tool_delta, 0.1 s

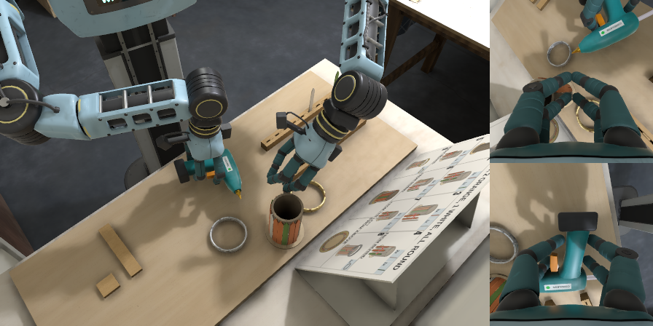R -111 701 478, -14 99 0, -35 -5 94, 30, tips 19 -17 131, 19 29 131, -19 26 131, -19 -38 131. L 50 652 411, -56 80 -23, 2 29 96, 0, tips 19 7 130, 19 -6 130, -19 -6 131, -19 9 131. Base. Camera 777, -2 82 57, 100 3 0

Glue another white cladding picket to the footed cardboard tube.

R500500499500500500485t500505499i502493499m502492498r501506499 L500500502500500500500t500499499i500503498m500504499r500496499 B500500500
